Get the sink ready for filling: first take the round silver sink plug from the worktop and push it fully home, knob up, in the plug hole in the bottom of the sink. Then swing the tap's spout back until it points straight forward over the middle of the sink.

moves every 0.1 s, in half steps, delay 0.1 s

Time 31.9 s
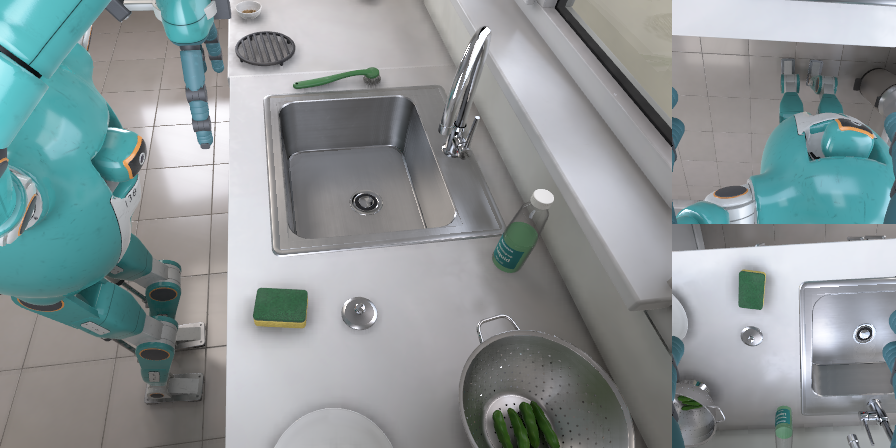C552 R462590376500600500486500599126t500425646i512574647m488574647e418568327 L440593466499600499514499401126t500575645i512426647m488426647e392564516

hold
R504508500 L504506500e515514506
R508522501500500502500e512520499 L508522501500500502500e542542515
R510540501498500504500e518536498 L510540503e563570523
R514556502499500506500e522548497 L508550503500500502500e563582523
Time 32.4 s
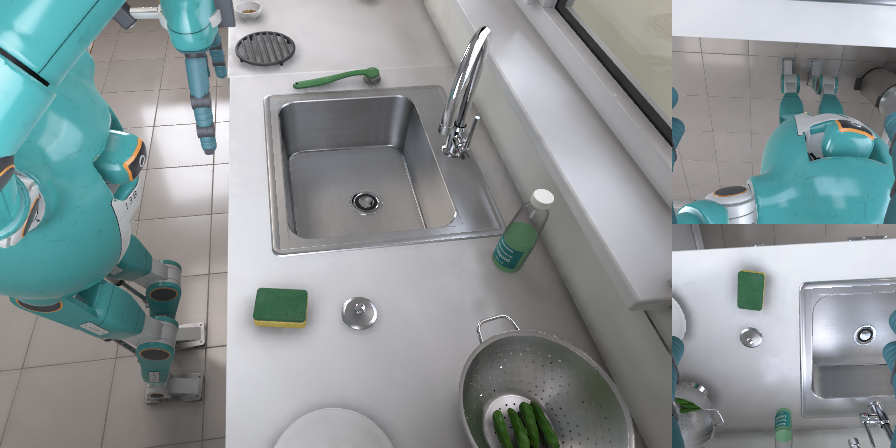C552 R463594376499600499486500599126t500425646i512574647m488574647e420569327 L441597466498600499514499401126t500575645i512426647m488426647e396568518

R529584505499500510500e536560498 L502552502e542572517
R535594504499500512500e545566503 L496546500e520554512
R532586502499500512500e543566505 L496538498e509542505
R527574503499500510500e537562506 L498536498e504540502
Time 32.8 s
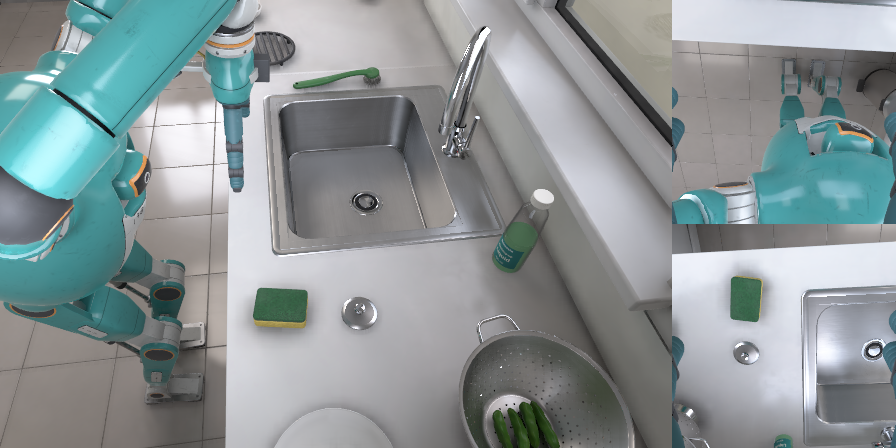C552 R469612377491600499486500599126t500425646i512574647m488574647e427582327 L442608466498600499514499401126t500575645i512426647m488426647e406583522

R523572503499500508500e533560506 L498538498e504542502
R523574503497500508500e531562504 L500544500498500502500e508546503
R521572504499500508500e531560504 L508552501498500504500e517552506
R517564504499500506500e525556503 L514554502498500504500e521552504
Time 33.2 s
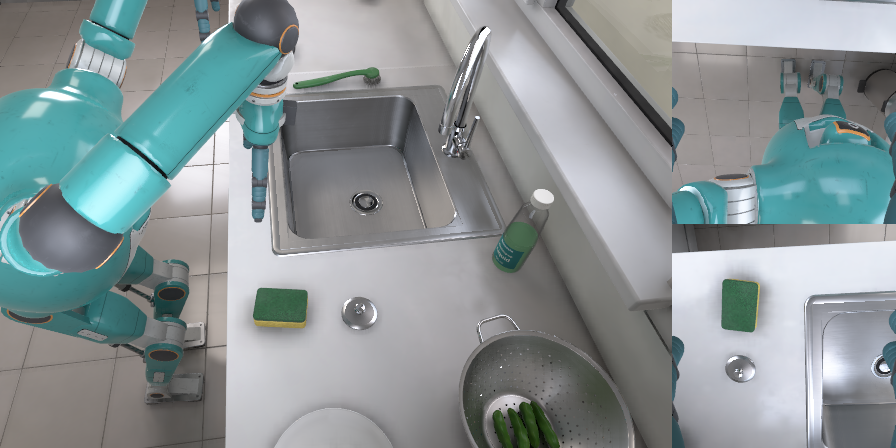C552 R474628378484599497486501599126t500425646i512574647m488574647e435595328 L442617466497600499514499401126t500575645i512426647m488426647e407593523

R514560502499500506500e521552504 L518556502499500506500e522552501
R514560500499500506500e521552504 L516556502499500506500e522552501
R512552501501500506500e519550504 L514548502501500506500e520548500
R508536501500500504500e513540505 L508532501e514538496
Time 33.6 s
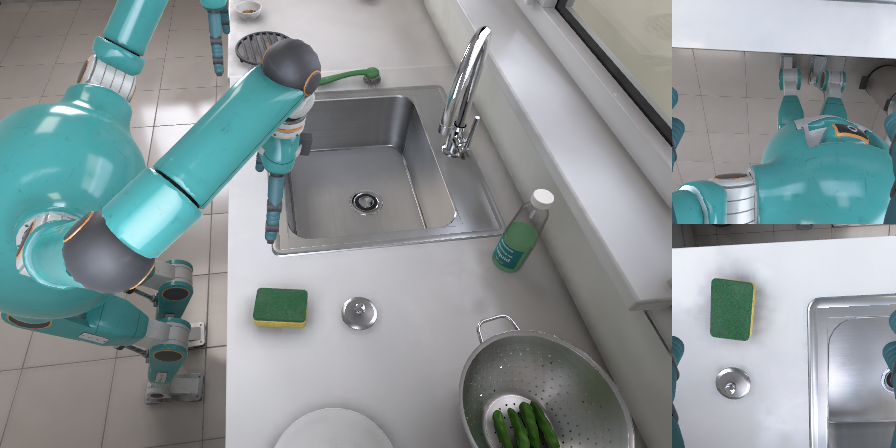C552 R477642378479598496486501599126t500425646i512574647m488574647e440607329 L445629467493600498514499401126t500575645i512426647m488426647e412604523

L502514500
hold
hold
hold
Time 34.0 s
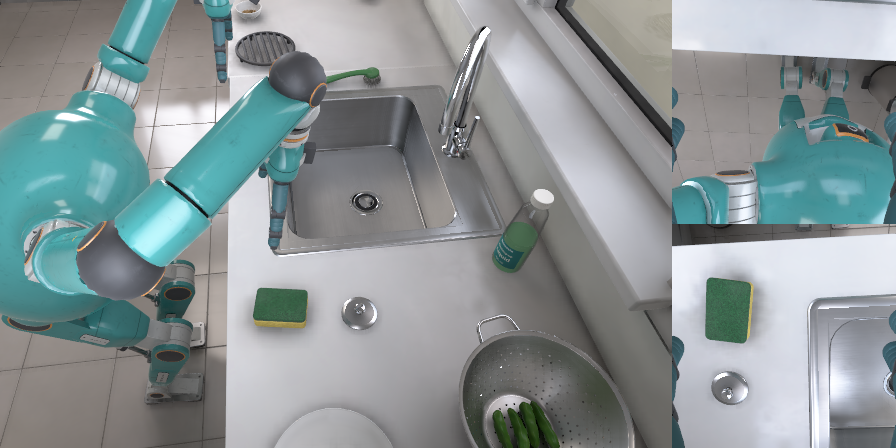C552 R477644378478598497486500599126t500425646i512574647m488574647e441612330 L445632467492600498514499401126t500575645i512426647m488426647e414609523

R502504500
R504506498500500498500t500504500i500496500m500496500
R516516484501504488500t500512500i500488500m500488500e502518480
R533528470501508478500e505536461
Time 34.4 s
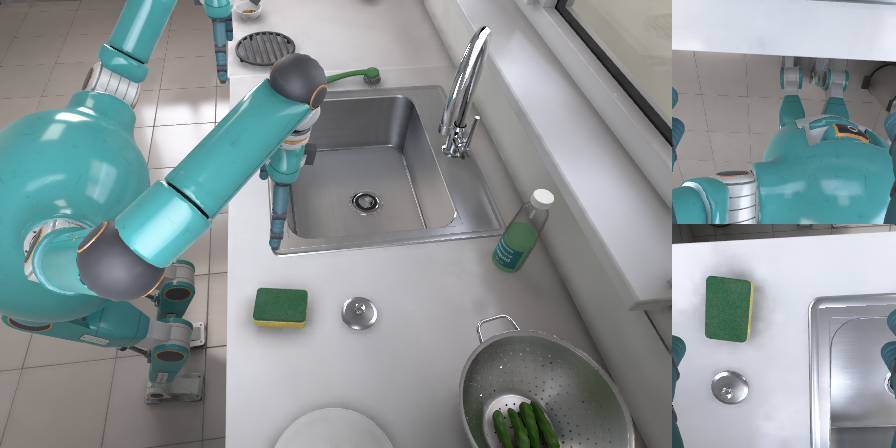C552 R478645378480598497486501599126t500428646i512571647m488571647e441612329 L446632467492600498514499401126t500575645i512426647m488426647e414609523

R546538460501510472500t500510499i500490499m500490499e502540453
R549542458500512470500t500507500i500489500m500489500e496540450
R548546460502512469500t500506500i500489500m500489500e492542451
R548550460502512468500t500506500i500488500m500488500e486540451
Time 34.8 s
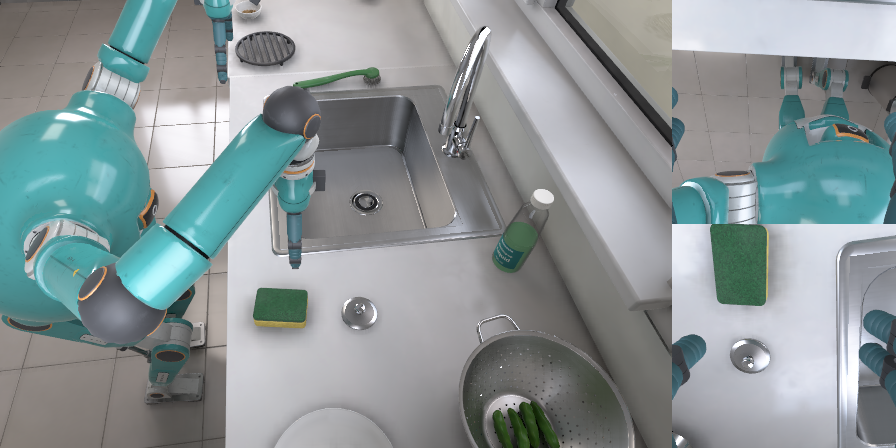C552 R488654370500600498495502600097t500441646i512556647m488556647e442620320 L446632467492600498514499401126t500575645i512426647m488426647e414609523

R549556458500512468500t500506500i500489500m500489500e486546451
R548558460502510469500t500507500i500488500m500488500
R542558465501510474500t500508500i500488500m500488500
R533550470501508478500t500509500i500488500m500488500
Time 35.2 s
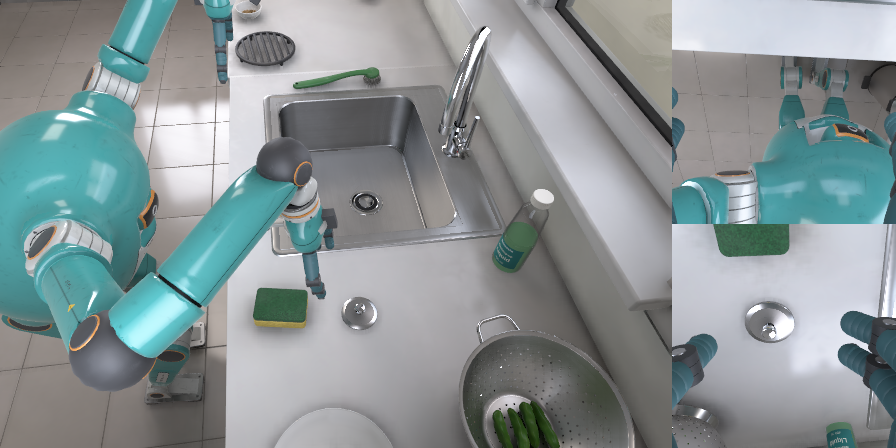C552 R499665361523597499503501600076t500449646i512542647m488542647e439630310 L446632467492600498514499401126t500575645i512426647m488426647e414609523

R518532484500504486500t500509500i500488500m500488500
R507512495t500509500i500495500m500495500
Rt500509500i500495500m500495500
Rt500512500
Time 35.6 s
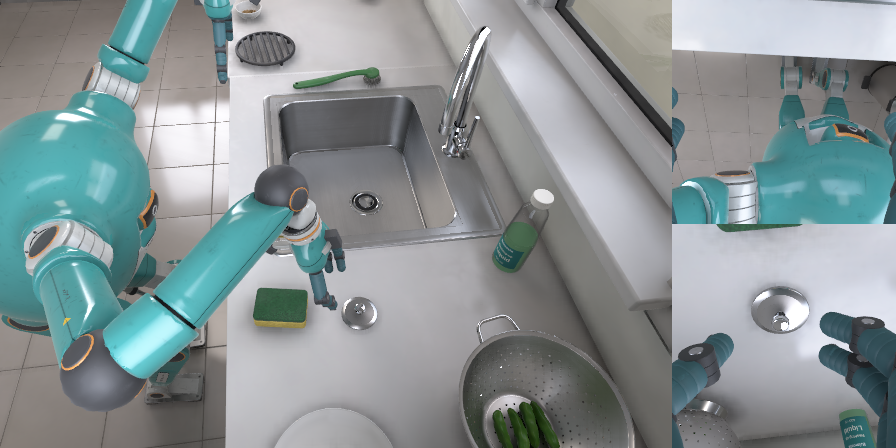C552 R503671358531595498506500600054t500460646i512531647m488531647e436634305 L446632467492600498514499401126t500575645i512426647m488426647e414609523

Rt500503499i500496499m500496499
Rt500510498i500491498m500491498
R502502500t500505500i500496500m500496500
R516514496t500509501i500496501m500496501
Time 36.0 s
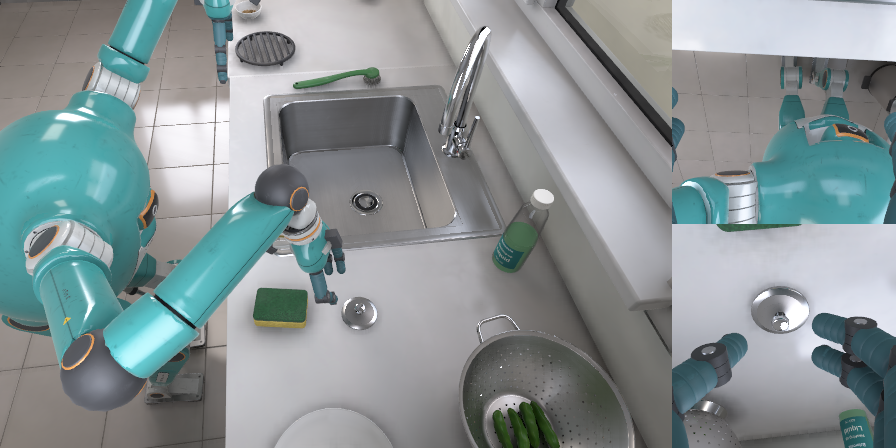C552 R503671358531595498506500600037t500470645i512524646m488524646e436634306 L446632467492600498514499401126t500575645i512426647m488426647e414609523

R531530492500502498500t500505500i500496500m500496500
R541546491t500502500i500499500m500499500
R545554492500502498500t500505499i500496499m500496499
R537552493t500502500i500501500m500501500
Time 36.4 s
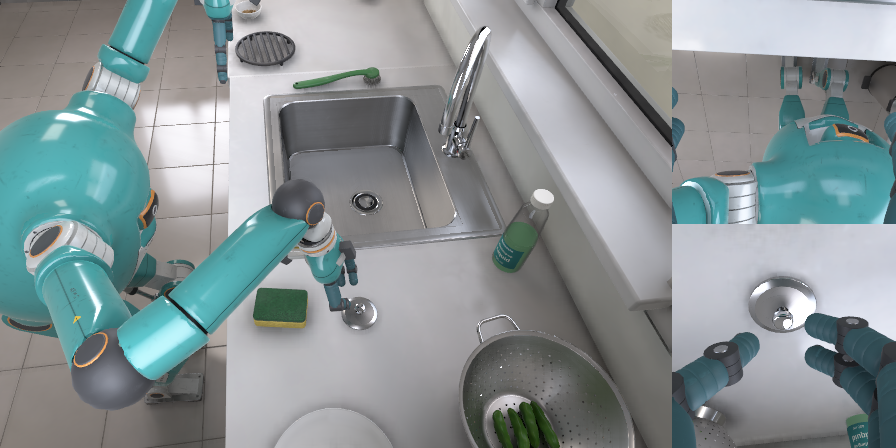C552 R510678357532595498507500600029t500475645i512521646m488521646e438635306 L446632467492600498514499401126t500575645i512426647m488426647e414609523

R526546495t500501500
R516538496
R510532499
R506526499
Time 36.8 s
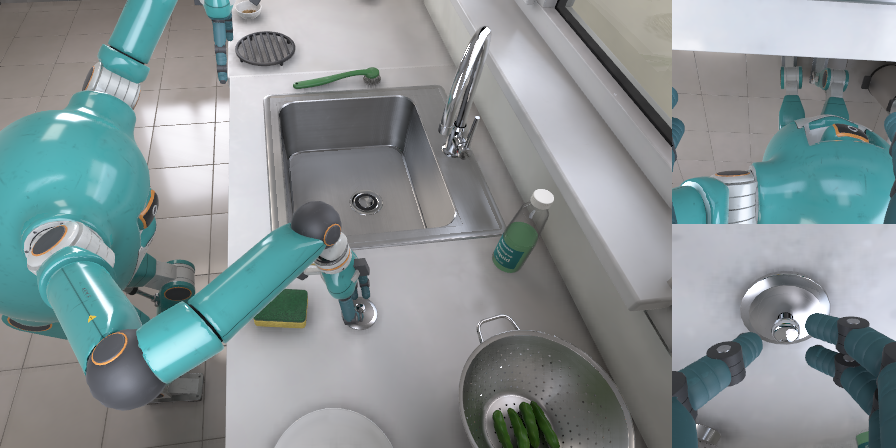C552 R515688356532595497507500600027t500477645i512522646m488522646e441638307 L446632467492600498514499401126t500575645i512426647m488426647e414609523

R502520500
R500510500
R500506500
R500506498500500500500i500501501
hold
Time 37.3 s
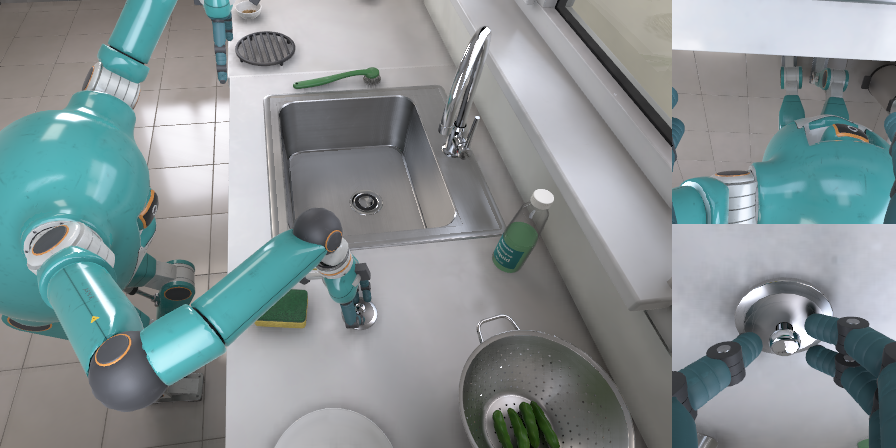C552 R516691356532595498507500600027t500477645i512521646m488522646e442639307 L446632467492600498514499401126t500575645i512426647m488426647e414609523

R500504498t500503500i500498501m500497500
Rt500504500i500497501m500496500
R500502498t500504500i500497501m500496500
R500502498t500504500i500496500m500496500
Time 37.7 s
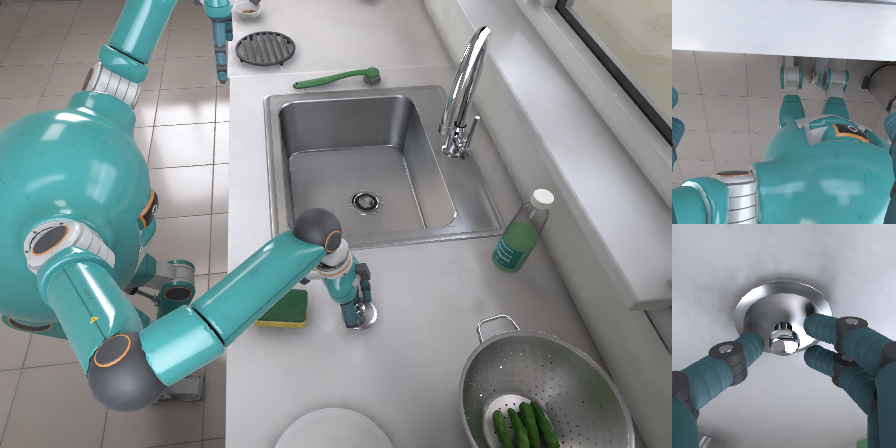C552 R516690356533594498507500600023t500479645i512520646m488520646e441639307 L446632467492600498514499401126t500575645i512426647m488426647e414609523

Rt500504500i500495500m500496500
Rt500499500m500496500
R500502498500498500500t500499500i500494500m500496500
Rm500496501
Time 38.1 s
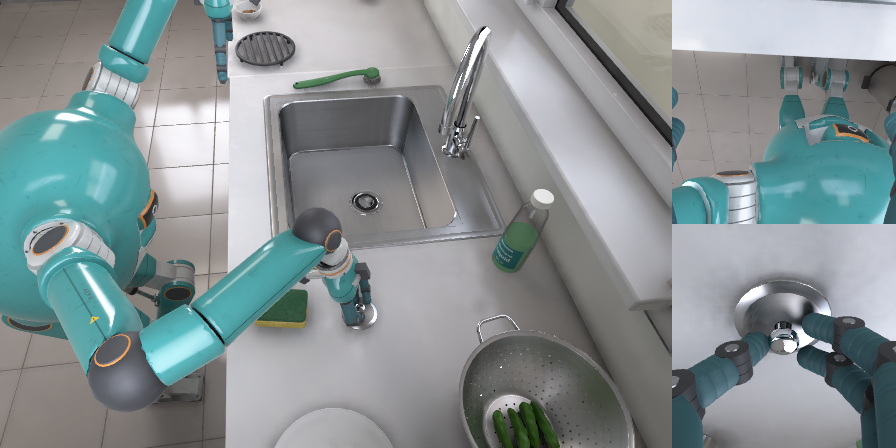C552 R515690356533595498507500600018t500482646i512520647m488515646e441639307 L446632467492600498514499401126t500575645i512426647m488426647e414609523

Ri500493499m500496500
Ri500493499m500495500
Ri500493499m500494500
Ri500494500m500499500
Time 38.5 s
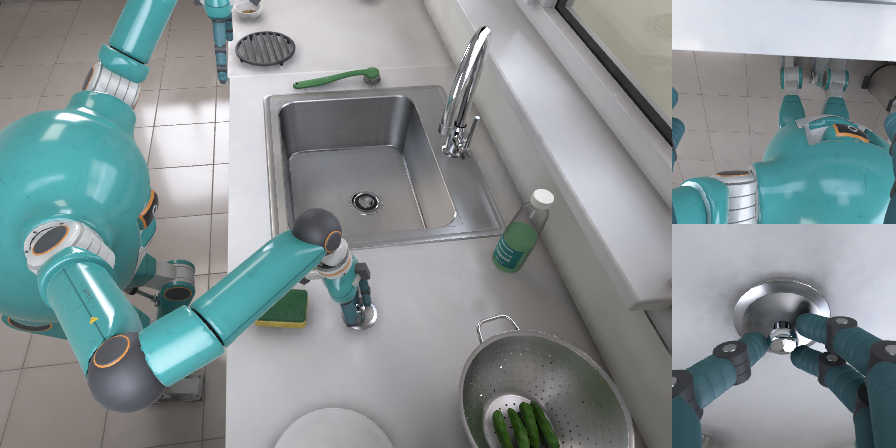C552 R516690356533594499506499600015t500481646i512515647m488511647e441639307 L446632467492600498514499401126t500575645i512426647m488426647e414609523

R500500498i500494499m500501499
R500488498i500493499
R500470504t500504498i500495498m500495498e501484508
R502446520500498500500t500514495i500491496m500488496
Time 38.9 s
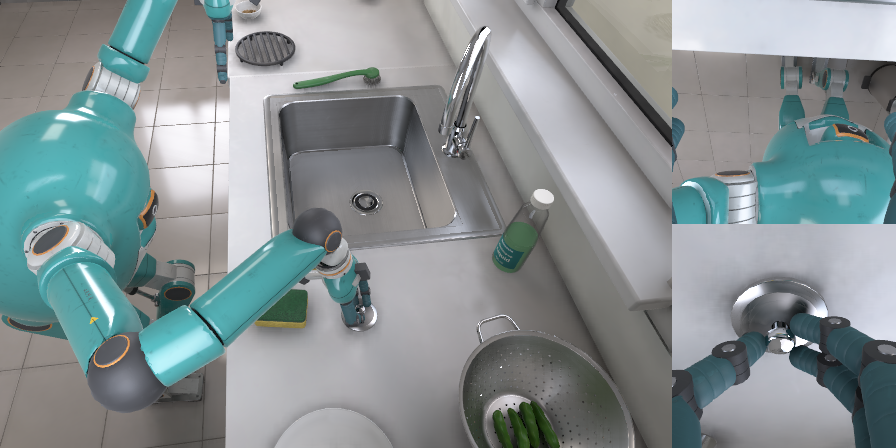C552 R515689356532595498506500600014t500480646i512511647m488511647e441639307 L446632467492600498514499401126t500575645i512426647m488426647e414609523

R502434536t500516494i500491496m500488496
R506444564498494502500t500517493i500489495m500488495
R508460586498488502500t500517493i500488495m500487495
R508478600500486502500t500518492i500487494m500486494
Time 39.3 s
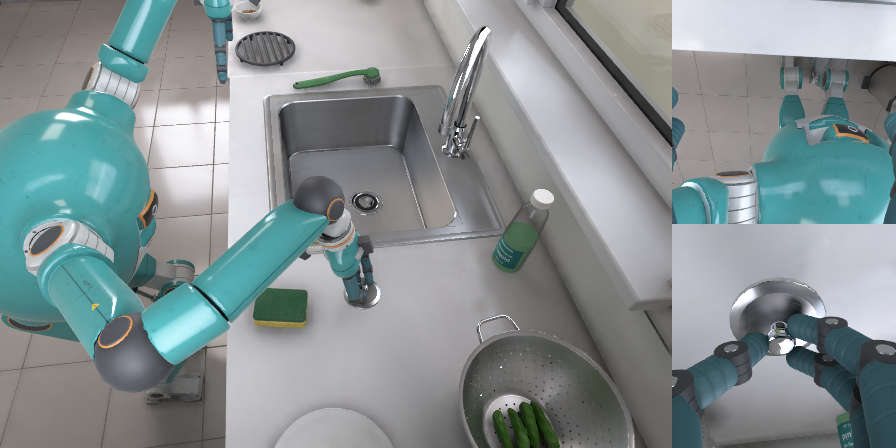C552 R516678364532595499504500600010t500482645i512510647m488509646e445634313 L446632467492600498514499401126t500575645i512426647m488426647e414609523

R506490602500486502500t500520491i500485493m500484493e538478566
R507498604500484502500t500519492i500486494m500486494
R509498604500484502500t500516493i500488494m500488494
R509500606500484502500
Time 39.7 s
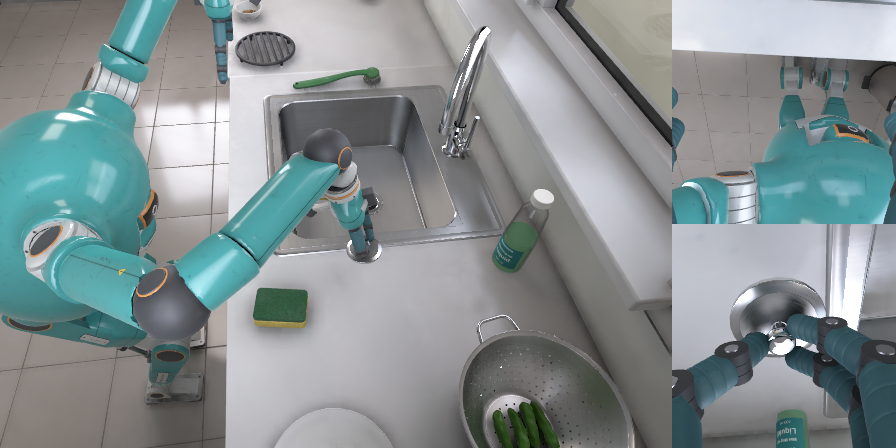C552 R518674385530595502493501600009t500482645i512510647m488508646e453629327 L446632467492600498514500401126t500575645i512426647m488426647e414609523

R509502604500484502500
R509504604500484502500
R508506602500484502500
R508520600500484502500e522506584
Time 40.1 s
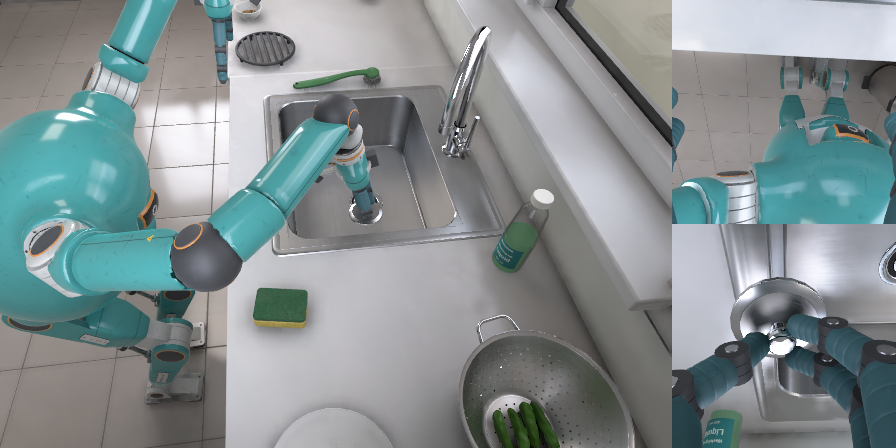C552 R519675408528596505481501598010t500482645i512510646m488508646e461629345 L446632467492600498514500401126t500575645i512426647m488426647e414609523

R508536596500482502500e520514580
R508556582500482502500
R508574568500484502500
R506586554500484502500
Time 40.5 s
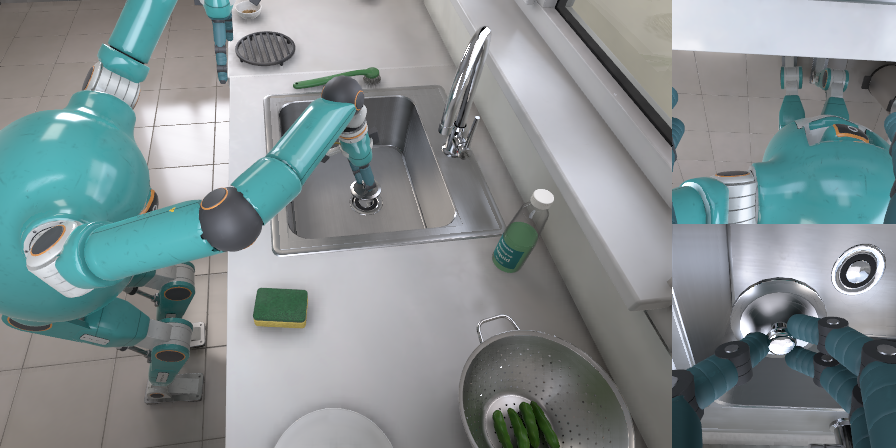C552 R521682429525597508468501595010t500482645i512510646m488508646e465633362 L446632467492600498514499401126t500575645i512426647m488426647e414609523

R503592542500484502500
R502588532500488502500
R503574526500490500500
R502542516
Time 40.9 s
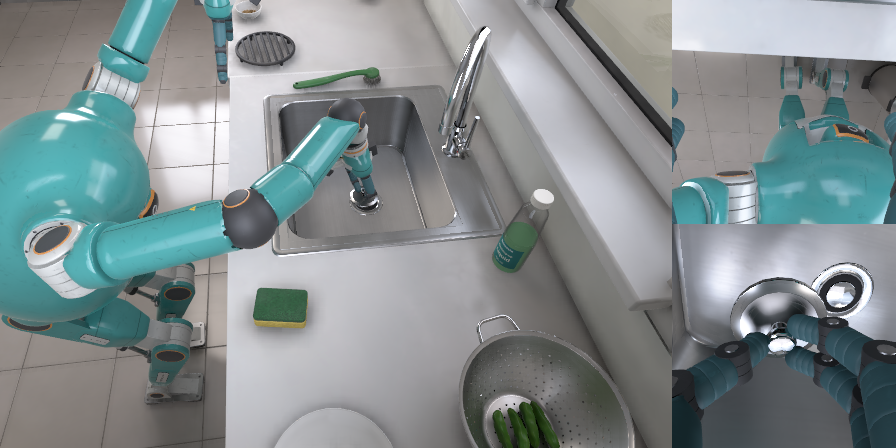C552 R522701438522597510458500591010t500482645i512510646m488508646e469643369 L446632467492600498514499401126t500575645i512426647m488426647e414609523

R500512504
hold
hold
R504512518502500502500i500488495m500487494
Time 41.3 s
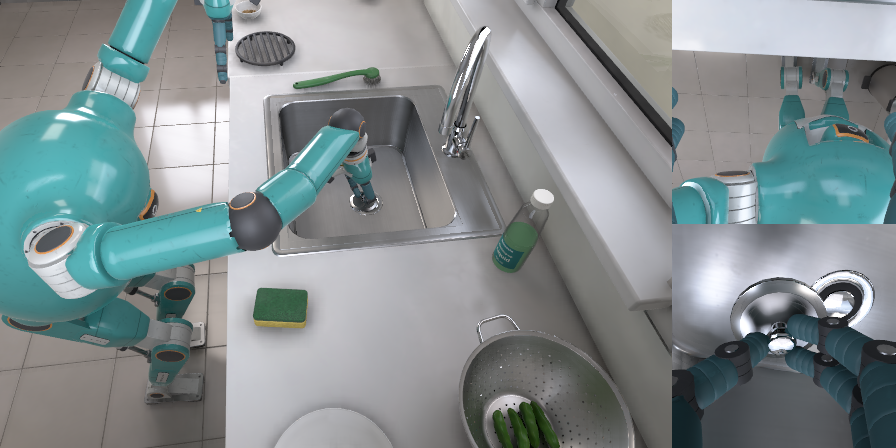C552 R522707440522597510456500590010t500482645i512510646m488508646e470646371 L446632467492600498514499401126t500575645i512426647m488426647e414609523

R508526535
R510540553504500502500
R513546561506500501500
R514556563506500501500
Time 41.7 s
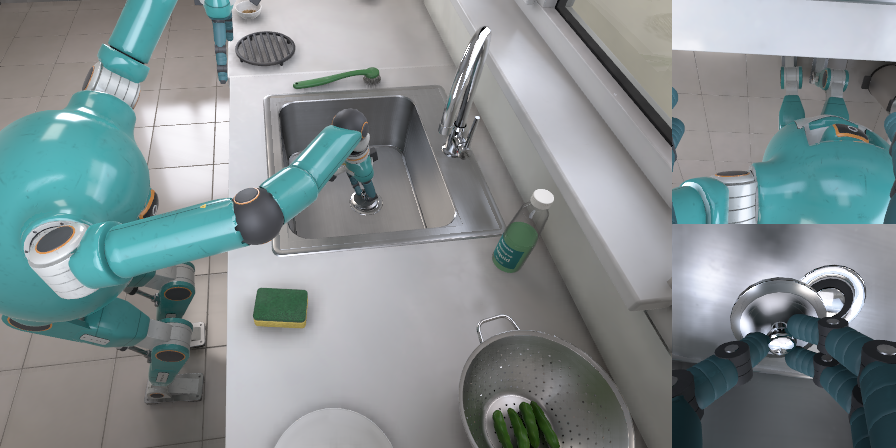C552 R523712447521597512456498590010t500482645i512510646m488508646e470650377 L446632467492600498514499401126t500575645i512426647m488426647e414609523

R513560561504500502500t500518493m500486494
R510558549504500502500
R508550533t500520491i500486494m500484492
R506542517t500518492m500485493
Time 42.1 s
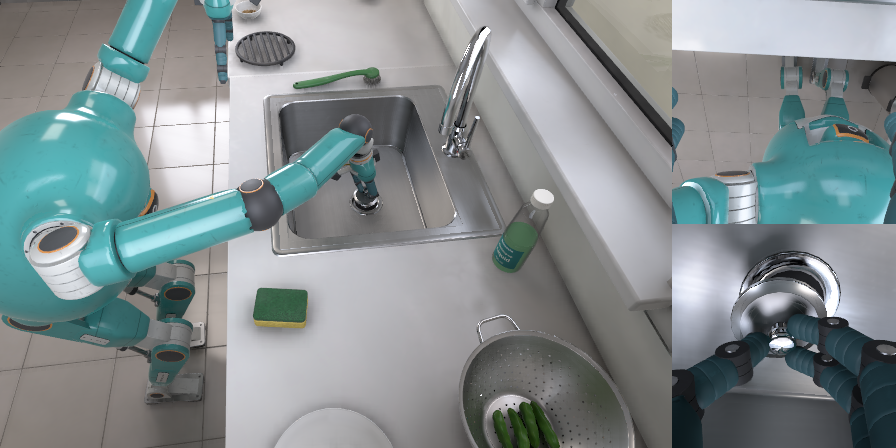C552 R526724460519597516456494590009t500483645i512511646m488508646e468661392 L446632467492600498514499401126t500575645i512426647m488426647e414609523

R501536510t500516493i500488495m500487494
R500528504
R500522500
R500520498
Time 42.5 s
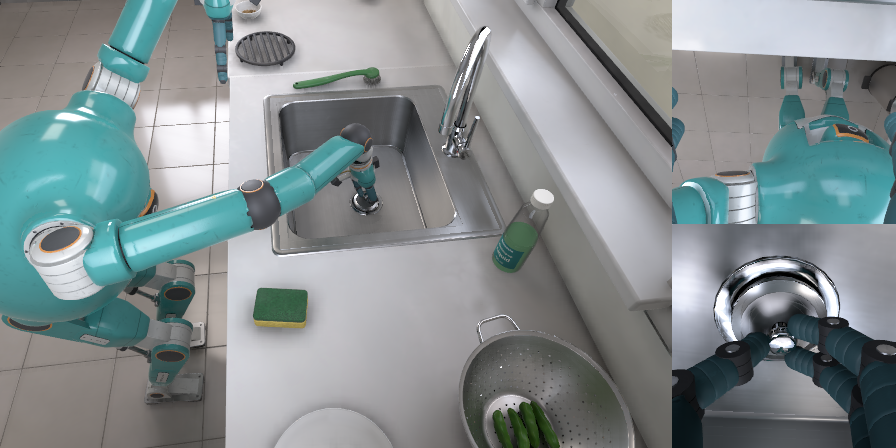C552 R526732462519597516456494590009t500483645i512511647m488508646e466666397 L446632467492600498514499401126t500575645i512426647m488426647e414609523

R500528498t500518492i500486494m500485493
R500534500t500520491i500484493m500484492
R498538498t500521490i500482492m500482491
R498544498i500481492m500484492
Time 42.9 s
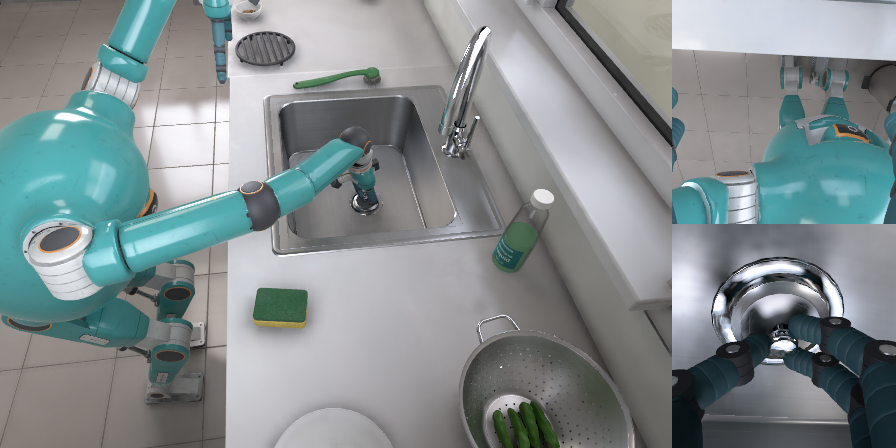C552 R527733462520596517456494590008t500484644i512511646m488507645e466667397 L445632466492600498514499401126t500575645i512426647m488426647e414609523

R498550498
L506502501
R498548498
R498536498
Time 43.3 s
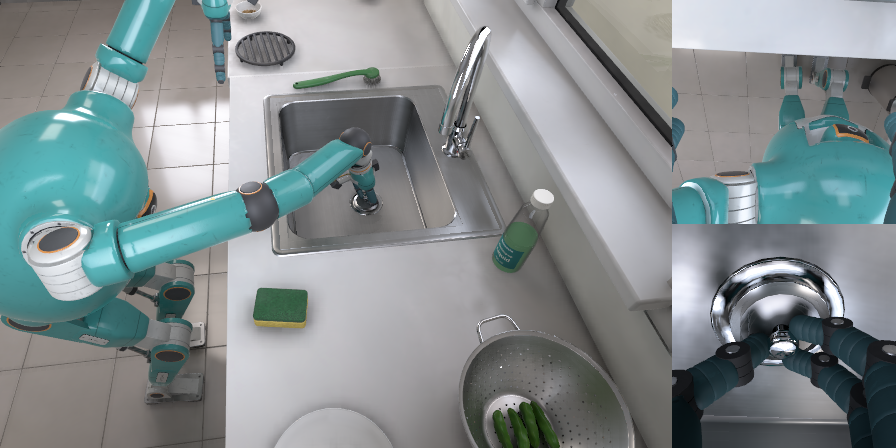C552 R527733462521596517456493590008t500484644i512511645m488506645e466668397 L445632466492600498514499401126t500575645i512426647m488426647e414609523

R498526498
R498524498
hold
hold
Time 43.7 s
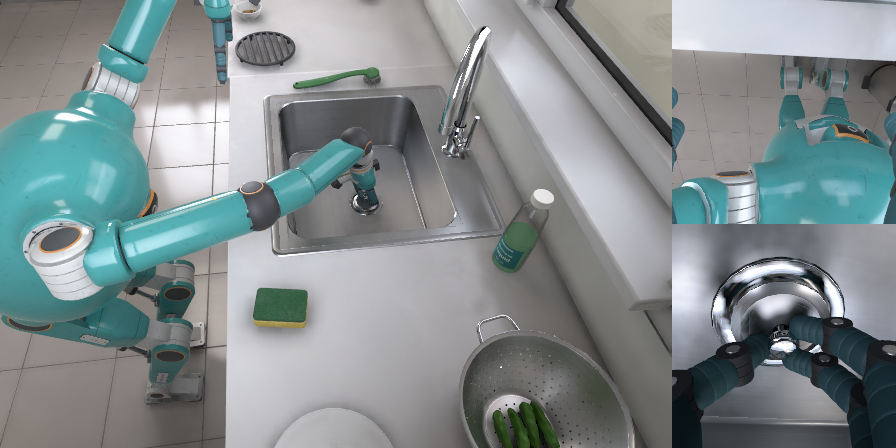C552 R527733462520597517456493590008t500484644i512512645m488506645e466668397 L446632466492600498514499401126t500575645i512426647m488426647e414609523

R498520498t500511496i500490497m500492497
R498516498t500501500i500499500m500499500
R498508498t500499500i500501500m500501500
R498500498t500497500i500503500m500503500
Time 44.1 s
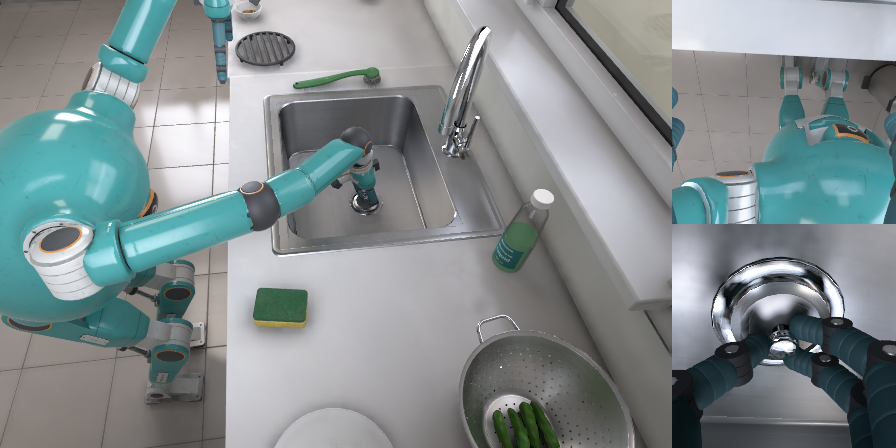C552 R527733462520597517456493590009t500483644i512512645m488507646e466667397 L446632466492600498514499401126t500575645i512426647m488426647e414609523

R498482498502498498500t500497500i500504500m500503500
R498458496503496496500t500491500i500509500m500513500
R500430486507494491500t500483501i500519501m500526499
R503412477510490487500m500523500
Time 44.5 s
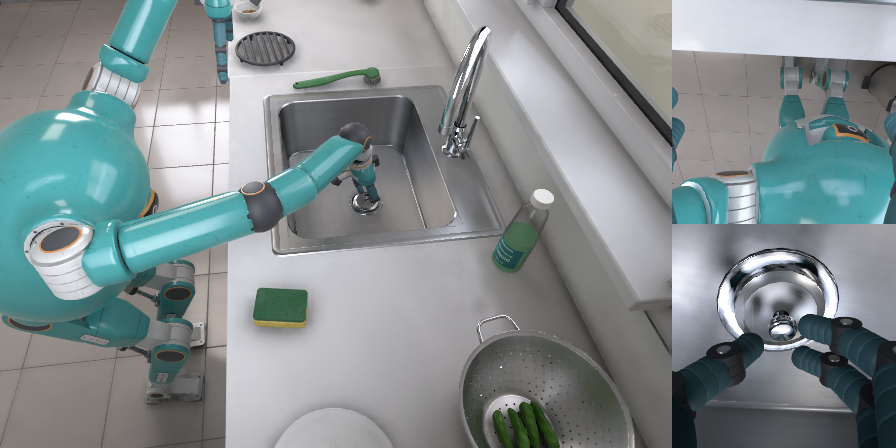C552 R526727462522596519454493589024t500476644i512519645m488515646e468664394 L446632467492600498514499401126t500575645i512426647m488426647e414609523

R508404465514488484500t500493501m500514501
R509404455516488482500
R512406448516488482500t500500501e500446403
R513406444516486482500e493450406
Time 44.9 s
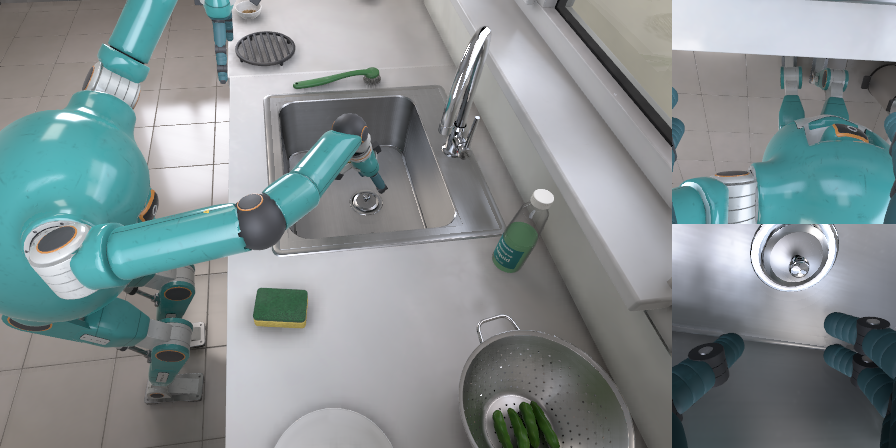C552 R528707454532590531446490583051t500466645i512533646m488534647e471652375 L446632467492600498514499401126t500575645i512426647m488426647e414609523

R513410442516486482500t500499500e489464407
R515410442516486480500
R517410442516486480500
R517410442516486480500
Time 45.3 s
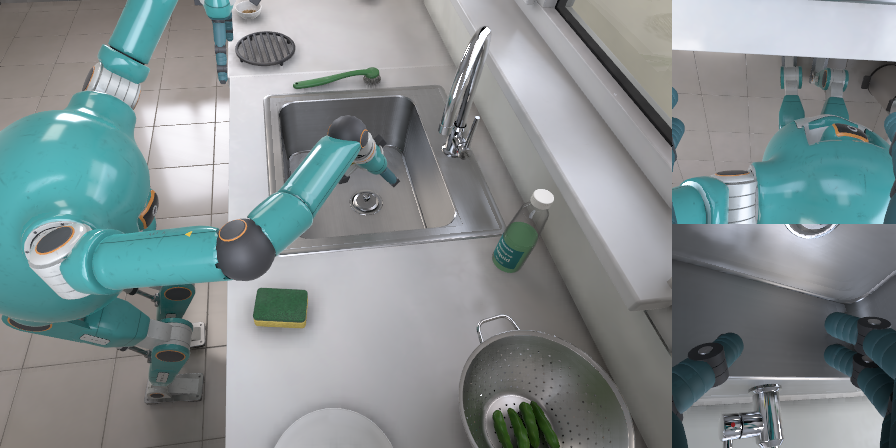C552 R532687442540580545436489576052t500465646i512534646m488534647e469643355 L446632466492600498514499401126t500575645i512426647m488426647e414609523

R519412443516486480500
R521412443516486480500
R524410445518486480500
R524410447518484480500
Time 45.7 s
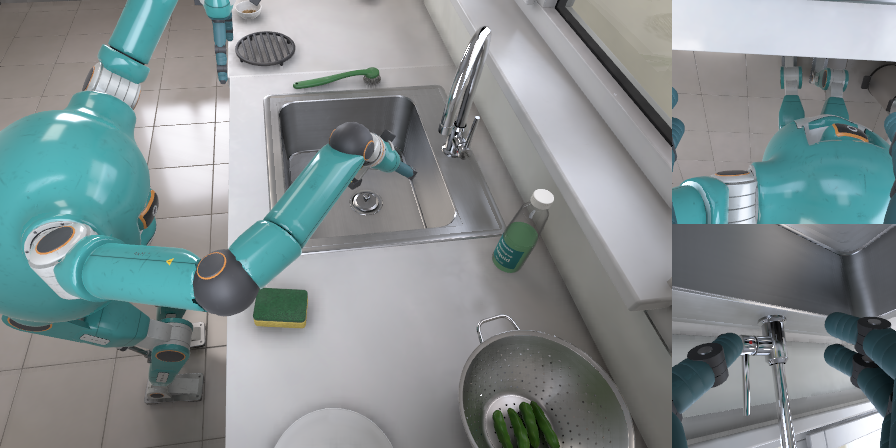C552 R536667430546567558427491568052t500465646i512534646m488534647e465641340 L446632467492600498514499401126t500575645i512426647m488426647e414609523

R526410449518484480500
R528408450518486480500
R528410452518486480500
R530412452515486478500
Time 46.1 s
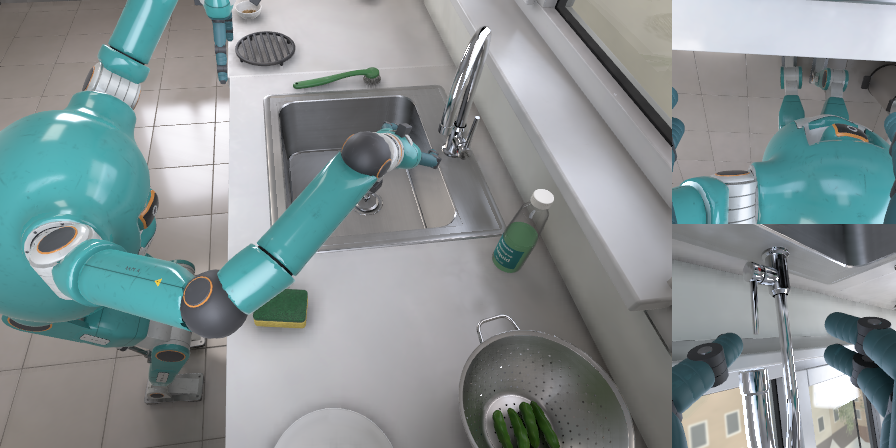C552 R542647419547552571419494558052t500464646i512534646m488534647e462643332 L446632467492600498514499401126t500575645i512426647m488426647e414609523

R529418458514488480500
R524432467512490484500
R514462480509494491500
R505488493503498496500
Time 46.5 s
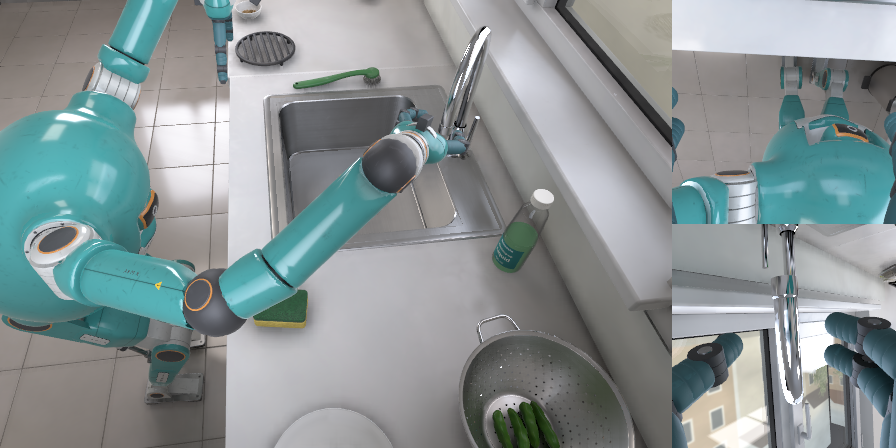C552 R548630411546538580414500550052t500464646i512534646m488534647e463643333 L446632467492600498514499401126t500575645i512426647m488426647e414609523

hold
hold
hold
hold
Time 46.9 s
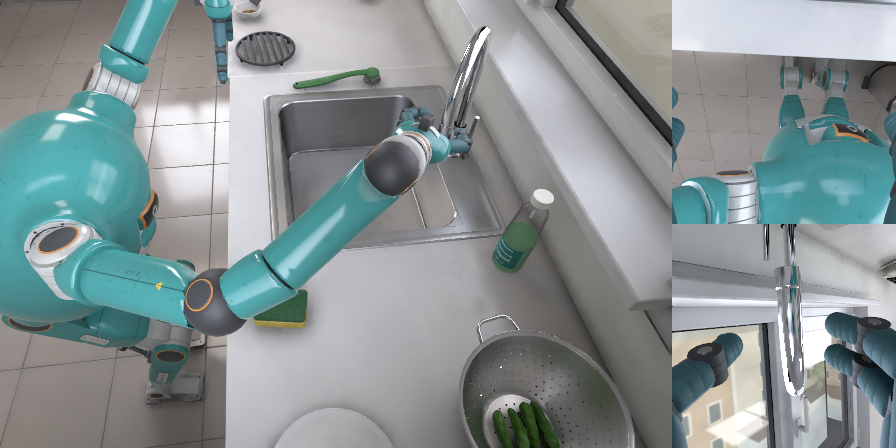C552 R548630411546537580413500550052t500464646i512534646m488534647e463643333 L446632467492600498514499401126t500575645i512426647m488426647e414609523

R509512523t500505500i500495501m500495500
R519524544500502500500
R525530555t500505500i500495500m500495500
R526526551500504500500t500505500i500494500m500494500
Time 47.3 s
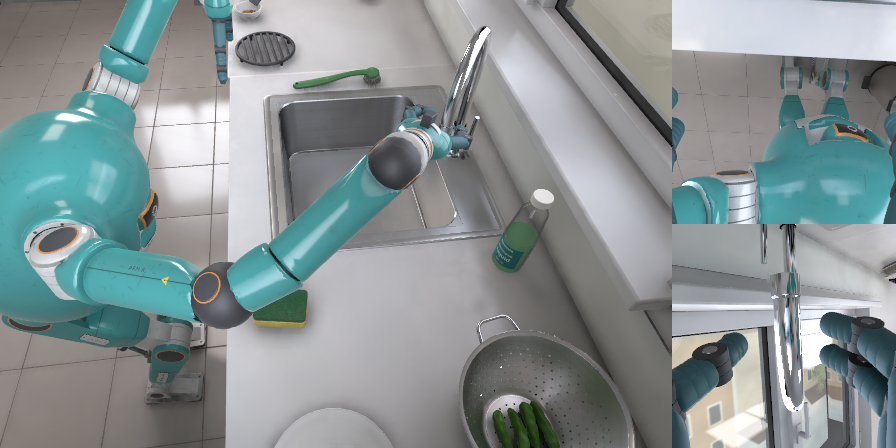C552 R550633417547537580414500551044t500468646i512530647m488530647e464644336 L446632467492600498514499401126t500575645i512426647m488426647e414609523

R523520542t500505500i500494500m500494500
R518514530t500505500i500495500m500494500
R510508517t500505500i500494500m500494500
Rt500505500i500494500m500494500
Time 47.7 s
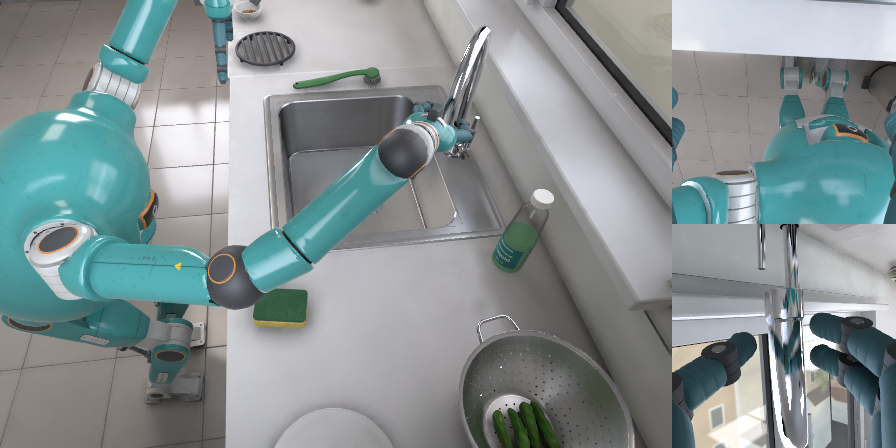C552 R555637425548538579414500552032t500474646i512524647m488524647e467645344 L446632467492600498514499401126t500575645i512426647m488426647e414609523

Rt500505500i500494500m500494500
R500500500t500505500i500494500m500494500
Rt500505500i500499500m500494500
R498500502500504500500t500505500m500494500
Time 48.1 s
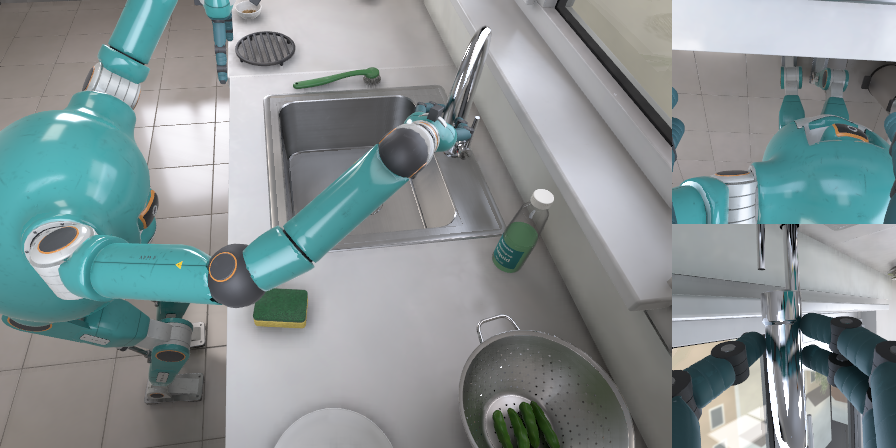C552 R555637426548537579414500552020t500480646i512518647m488517647e468645345 L446632467492600498514499401126t500575645i512426647m488426647e414609523

R483500510500510500500t500504498i500496498m500497498e489486475
R464500522500518500500t500508497i500492498m500494497e479470462
R450500536500524502500t500511495i500490497m500491496e470448465
R443500545500528502500e468436482
